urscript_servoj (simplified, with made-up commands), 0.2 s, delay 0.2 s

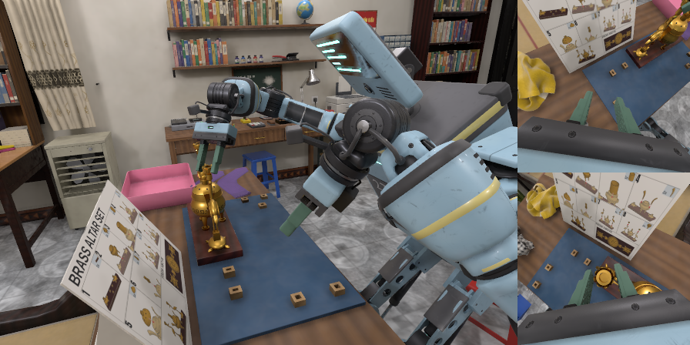R joints 146 39 -95 91 -75 69 8, 614 -144 271, 36 37 -86, 71 -71 0, 38. L joints 108 50 -39 115 89 -96 -165, 515 212 275, 40 -41 -82, -71 -70 0, 40. Torso joints 326. Base. Camera 695 637 533, -26 -90 -34, -95 29 -5
right: servoj([2.5550, 0.6877, -1.6614, 1.5829, -1.3106, 1.2036, 0.1325])
right: rq_move(166)
left: servoj([1.8859, 0.8712, -0.6787, 2.0120, 1.5463, -1.6774, -2.8814])
left: rq_move(162)
set_torso([0.326])
set_base([0.000, 0.000, 0.0000])

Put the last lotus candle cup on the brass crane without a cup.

right: servoj([2.5587, 0.6874, -1.6587, 1.5801, -1.3071, 1.2092, 0.1313])
right: rq_move(124)
set_base([0.000, 0.000, -0.0001])
